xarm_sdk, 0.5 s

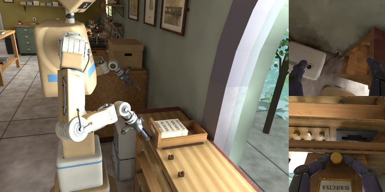R 360 -254 35, 62 0 -79, 1 100 1, 20, tips 0 -19 146, 0 18 146. L 412 301 102, 64 0 -77, 30 -92 25, 126, tips 0 74 146, 0 -74 147. Base. Camera 46 -1110 667, 28 87 -40, 96 -29 5
right.set_servo_cartesian([359.7, -253.6, 34.9, 179.5, 38.3, 179.4])
right.set_gripper_position(138)
right.move_thumb(0.0, -19.3, 145.7)
right.move_index(0.0, 17.7, 146.1)
left.set_servo_cartesian([411.8, 300.8, 101.7, 161.8, -36.3, 28.7])
left.set_gripper_position(850)
left.move_thumb(0.0, 74.2, 146.3)
left.move_index(0.0, -74.0, 146.5)
base.move(0.0, 0.0, 0.0)

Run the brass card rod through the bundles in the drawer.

right.set_servo_cartesian([362.1, -253.3, 34.3, 179.5, 38.5, 179.4])
right.set_gripper_position(251)
right.move_thumb(0.0, -26.7, 145.6)
right.move_index(0.0, 26.7, 146.1)
left.set_servo_cartesian([412.2, 300.9, 101.5, 161.8, -36.2, 28.7])
left.move_thumb(0.0, 73.9, 146.4)
left.move_index(0.0, -74.1, 146.4)
base.move(0.1, 0.1, 0.0)
